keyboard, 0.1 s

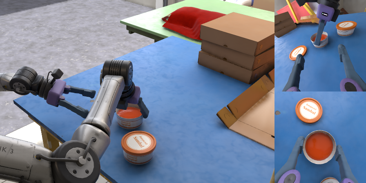R -19 572 836, 14 88 45, 96 0 -29, 90. L -153 554 846, 94 35 -7, -8 0 -100, 100. Camera 619, 0 52 86, 100 -1 0

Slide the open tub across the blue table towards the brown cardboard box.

R> x9
